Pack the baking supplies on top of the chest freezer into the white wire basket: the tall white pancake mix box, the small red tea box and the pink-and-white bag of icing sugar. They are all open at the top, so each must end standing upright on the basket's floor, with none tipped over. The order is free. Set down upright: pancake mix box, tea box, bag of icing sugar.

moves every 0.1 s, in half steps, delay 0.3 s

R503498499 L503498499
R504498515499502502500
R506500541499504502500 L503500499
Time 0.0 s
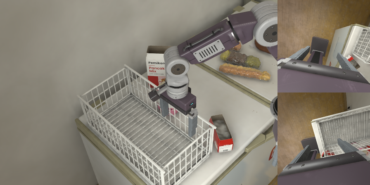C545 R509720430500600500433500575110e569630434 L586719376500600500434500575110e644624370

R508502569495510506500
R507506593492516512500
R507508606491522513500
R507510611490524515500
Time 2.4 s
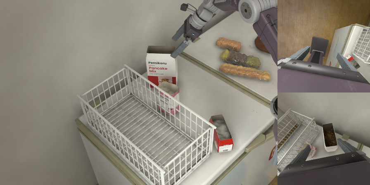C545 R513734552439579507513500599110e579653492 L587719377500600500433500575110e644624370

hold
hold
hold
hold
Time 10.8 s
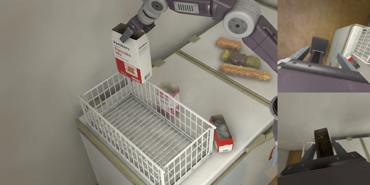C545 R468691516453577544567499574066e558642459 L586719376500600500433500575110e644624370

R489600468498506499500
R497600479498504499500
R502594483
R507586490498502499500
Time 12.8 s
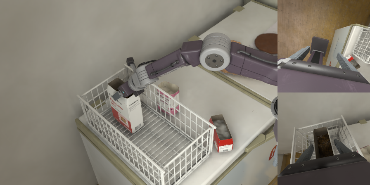C545 R457748500458576549575500566099e540665453 L587719376500600500434500575110e644624370

R511486492496502498500
R516470486494504495500
R534452477489508490500
R561440468482512487500
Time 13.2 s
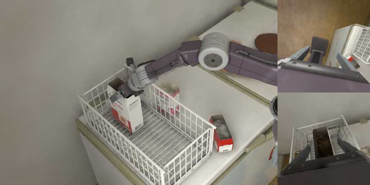C545 R457748500457577548575500566110e540664453 L586719376500600500433500575110e644624370

R588446466479514483500
R606462475478516482500
R614480485476516481500
R619492494475516483500
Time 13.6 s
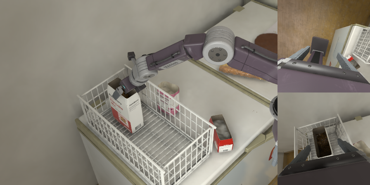C545 R463740496465582544578501562110e544656452 L586719376500600500433500575110e644624370

R619502499475516483500
R619506499477516484500
R618510496476516486500
R619512494474516485500
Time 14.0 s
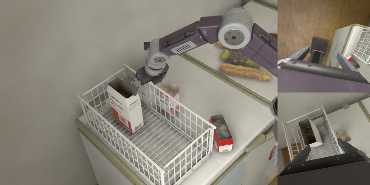C545 R485734492478592533585501553110e555643453 L586719376500600500433500575110e644624370

R618516492474516485500
R615522488475516488500
R612528482475516488500
R609532474475516488500
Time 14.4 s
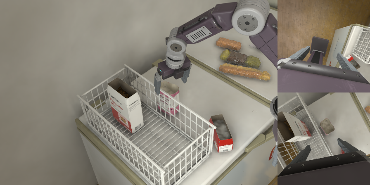C545 R509736491490598518590501544110e565635456 L586719376500600500433500575110e644624370

R605540465474516489500
R596550456473516491500
R583562450473514491500
R569572447473514491500
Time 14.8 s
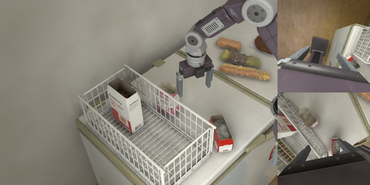C545 R532742488499600501594501533110e572632460 L586719376500600500433500575110e644624370

R552578450475514492500
R535580457477514493500
R521572466482510496500
R512556477486508497500
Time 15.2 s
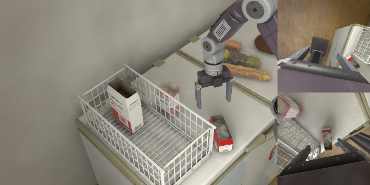C545 R549755478503598482597501523110e573635467 L587719376500600500433500575110e644624370

R504534487
R503512495497502501500
R502500496
hold
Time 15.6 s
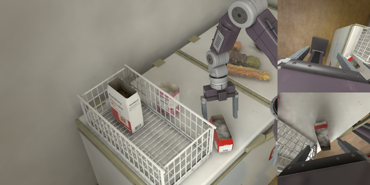C545 R554770471505594467599500515110e567646477 L586719377500600500433500575110e644624370

hold
R503520495
R503542490
R504562487
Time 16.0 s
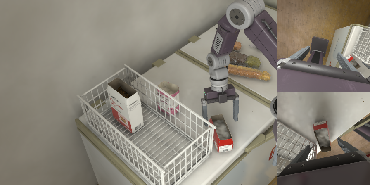C545 R554772471505594466599500514110e566647478 L587719376500600500433500575110e644624370

R505568485
R505564485
R504554488
R504540491
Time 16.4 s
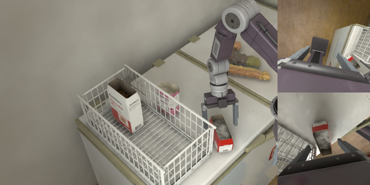C545 R555779469505594466599500514110e563654481 L586719376500600500433500575110e644624370

R504528493
R503514495500500500500
hold
hold
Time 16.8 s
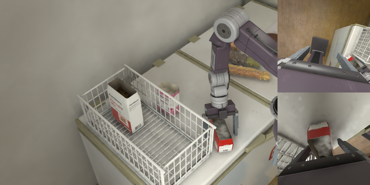C545 R556791467505594466599500514110e558664484 L586719376500600500433500575110e644624370

R501498498500500500497
hold
hold
hold
hold
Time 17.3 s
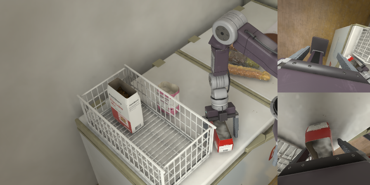C545 R556793466505594466599500514110e557666485 L586719376500600500433500575110e644624370

hold
R501498498502500501497
hold
R501498498500500500497
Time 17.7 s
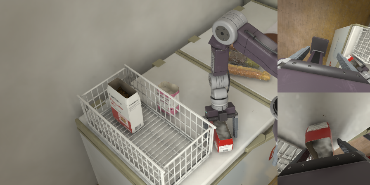C545 R556793466505594466599500514107e557666485 L586719376500600500433500575110e644624370

hold
R501500498500500500497
hold
R501498498500500500497
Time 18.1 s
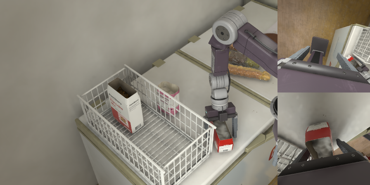C545 R556793466505594466599500514101e557666484 L586719376500600500433500575110e644624370

hold
R501498498500500500497
hold
R501500498500500500497
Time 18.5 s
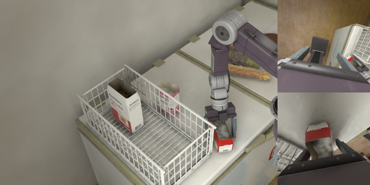C545 R556793466505594466599500514095e557666484 L586719376500600500433500575110e644624370

hold
R501498498500500500497
R501498498
R501498498500500500497
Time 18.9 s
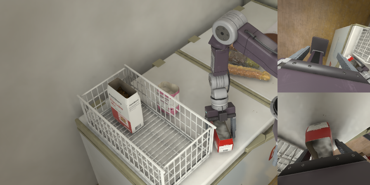C545 R556793466505594466599500514089e557666485 L586719376500600500433500575110e644624370

hold
R501498498502500501497
hold
R501500498500500500497
